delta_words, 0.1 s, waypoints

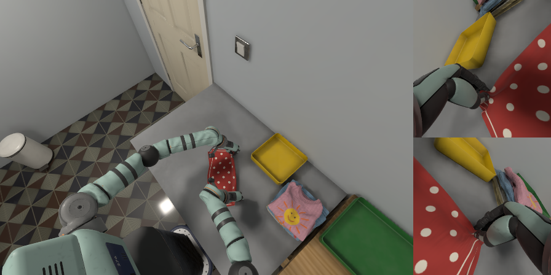R 31 962 182, 2 100 0, 100 -2 6, 0, tips 11 37 102, 19 43 104, 4 46 104. L 33 961 413, 2 100 0, -100 2 5, 0, tips 11 -38 102, 17 -46 105, 3 -45 104. Base. Camera 983, -10 88 47, 99 11 0

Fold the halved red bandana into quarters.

R right 0 tipright 1t502502499i498499499m500501500 L right 1 down 1 away 1 tipright 1t502499499i501503498m501499500
